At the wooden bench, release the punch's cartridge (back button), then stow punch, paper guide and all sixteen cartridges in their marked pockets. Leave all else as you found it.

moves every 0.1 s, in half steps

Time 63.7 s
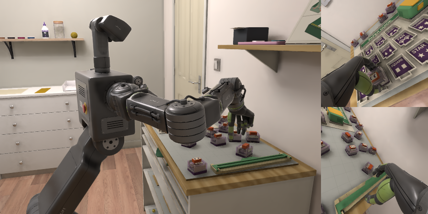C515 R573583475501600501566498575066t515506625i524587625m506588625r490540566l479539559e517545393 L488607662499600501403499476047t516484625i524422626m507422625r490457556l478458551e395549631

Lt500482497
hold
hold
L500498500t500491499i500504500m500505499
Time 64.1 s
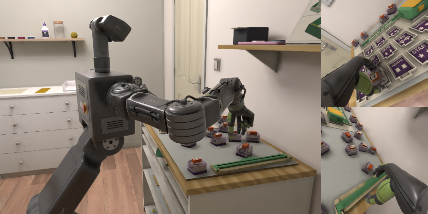C515 R573583475501600501566498575066t515506625i524587625m506588625r490540566l479539559e517545393 L488607662500600500403500475047t515484625i524422626m507422625r490457556l478458551e395549631

L500500500t501500500i500500501m500501500
L498498499t500502500i500498500m500498500
L499494497t500504500i500496500m500496500
L501480491t500508500i500491499m500491500r500501502l500501501
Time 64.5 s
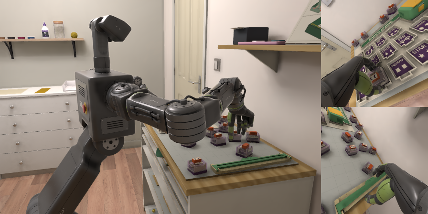C515 R573583475501600501566498575066t515506625i524587625m506588625r490540566l479539559e517545393 L488607662500600500403500475054t515488625i524418626m507419626r490457556l478458551e395549631

L505464482500496500500i500494500m500494500r500504504l501503503
L516454456500486500500t500504500r500501505l501502505
L526454427500478500500t500500499r500501503l500501503
L533464406500474500500i500501500r499499504l500500502
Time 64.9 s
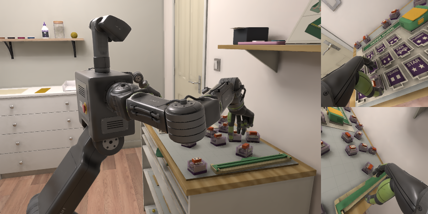C515 R573583475501600501566498575066t515506625i524587625m506588625r490540566l479539559e517545393 L491599653500600500406500467064t515493625i524413626m507414626r490459561l478461555e394548631

L538476397500472500500l500500502
L540486394500472500500r500499503
L540492394500472500500r500500502l501500502e561500519
L538496393500472500500e580500518
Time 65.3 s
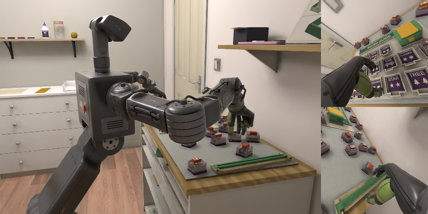C515 R573583475501600501566498575066t515506625i524587625m506588625r490540566l479539559e517545393 L499596631500600500414500449063t516492624i524414626m507414626r490458564l478461557e403548633

L538498393500474500500r500501501l500500502e594498517
L538500393498476499500r500501501
L539498396498476499500l500500501
L537498395499478502500r500501501
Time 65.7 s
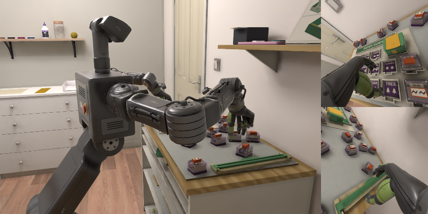C515 R573583475501600501566498575066t515506625i524587625m506588625r490540566l479539559e517546393 L509596605500600500427501432063t516492624i524414626m507414626r490460565l478461559e425549635

L538498393500480500500
L537500395500482500500
R497498501 L537500395500482500500e638498448
R497498501 L537500395499484502500e630476438
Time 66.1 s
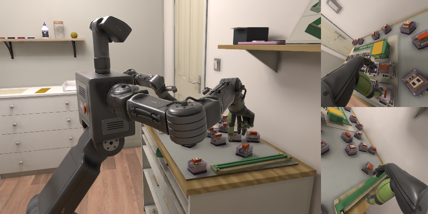C515 R574584475501600501566499575066t515506625i524587625m506588625r490540566l479539559e517546393 L517596582500600501437501423063t516492624i524414626m507414626r490460566l478461559e455550628

Re500496500 L536502396500486500500e620454428
L533504406498488499500e599444423
Re502502501 L526508418500490500500e580454428
L517508445500492500500e552474449
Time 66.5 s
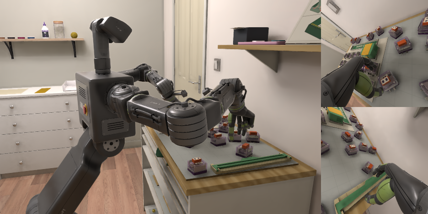C515 R574584475501600501566499575066t515506625i524587625m506588625r490540566l479539559e517546393 L524597565500600501443500418063t516492624i524414626m507414626r490460566l478461559e477540612

L511508469e531484467
L501510489e512496486
L498500496498500499500e504494493
Le501498498
